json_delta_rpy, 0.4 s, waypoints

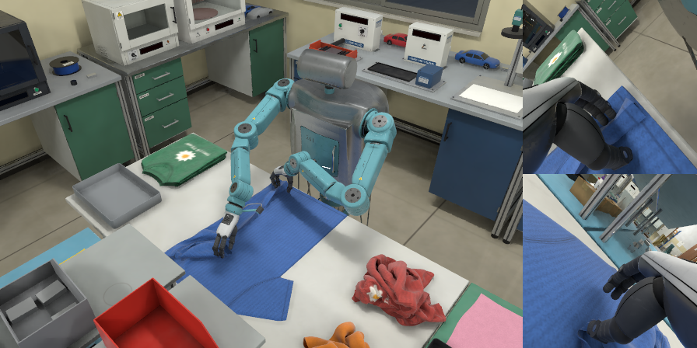R 724 32 51, 24 6 -97, 94 23 25, 45, tips 15 17 124, 21 77 126, 4 77 125. L 294 -73 27, 0 0 -100, 0 100 0, 46, tips 15 -16 124, 21 -77 125, 4 -77 125. Base. Camera 1381 909 1204, -56 -57 -60, -69 72 -4

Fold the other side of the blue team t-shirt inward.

{"right": {"position": {"x": -27.7, "y": -5.8, "z": 70.2}, "rotation": {"roll": -0.9, "pitch": 4.6, "yaw": -9.7}, "thumb": {"thumb_x": 0.0, "thumb_y": 0.1, "thumb_z": 0.3}, "index": {"index_x": 0.0, "index_y": 0.1, "index_z": 0.0}, "middle": {"middle_x": 0.0, "middle_y": 0.1, "middle_z": 0.0}}, "left": {"position": {"x": 74.2, "y": 120.4, "z": 52.0}, "rotation": {"roll": -0.2, "pitch": 0.2, "yaw": 14.5}, "grip": 0.48, "thumb": {"thumb_x": -0.1, "thumb_y": -0.1, "thumb_z": 0.0}, "index": {"index_x": 0.1, "index_y": -0.5, "index_z": 0.0}, "middle": {"middle_x": -0.5, "middle_y": -0.9, "middle_z": 0.3}}, "base": {"forward": 0.0, "left": 0.1, "turn_left": 0.0}}
